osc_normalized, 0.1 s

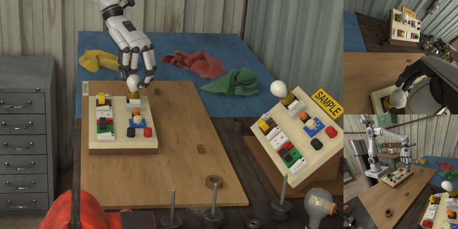R 616 -6 127, -2 0 -100, 44 -90 -1, 54, tips 21 29 177, 34 103 178, 9 104 178, -14 58 89, -31 57 81. Base. Camera 56 -1556 755, 37 83 -41, 92 -38 6

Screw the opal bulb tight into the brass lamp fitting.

[0.002, 0.004, -0.003, -0.005, -0.009, 0.292, 0.21, 0.000, 0.000, 0.000, 0.000, 0.000, 0.000, 0.000, 0.000, 0.000, 0.000, -0.004, 0.006, 0.000, 0.000, 0.000, 0.000, 0.000, 0.000]
